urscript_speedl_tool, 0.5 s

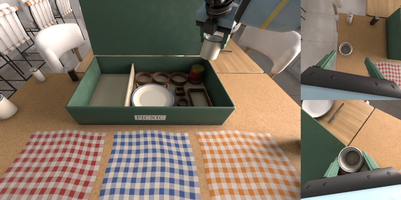R 228 198 463, 33 87 36, 73 1 -68, 65. L -533 209 244, 10 88 46, 98 -2 -18, 88. Base. Head 0 48. Camera 391, 0 74 67, 100 0 0

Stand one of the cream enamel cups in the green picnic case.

speedl(in_tool([-0.100, -0.117, -0.038, 0.01, 0.00, -0.02]), a=5) # right
rq_move(127) # right
speedl(in_tool([0.000, 0.000, 0.000, 0.00, 0.00, 0.00]), a=5) # left
rq_move(50) # left
set_base([0.000, 0.000, 0.000])
set_head([0.00, 0.00])
